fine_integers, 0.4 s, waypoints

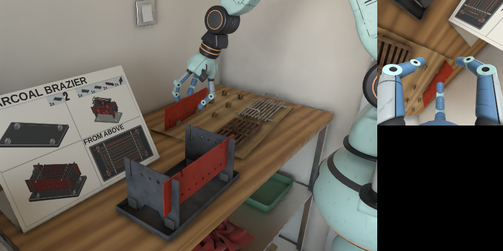R 501 90 168, 34 12 -93, 93 11 35, 70, tips 0 -43 147, 37 21 146, -37 21 147. Base. Camera -95 831 525, 57 -70 -43, -77 -63 1
50124,9043,16794,19261,22010,4747,6977,0,-4265,14678,3738,2148,14645,-3713,2145,14670,0,0,0

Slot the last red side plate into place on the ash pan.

56469,1870,15463,13375,26157,4401,6983,0,-4274,14675,3743,2161,14638,-3719,2156,14663,2,-3,0
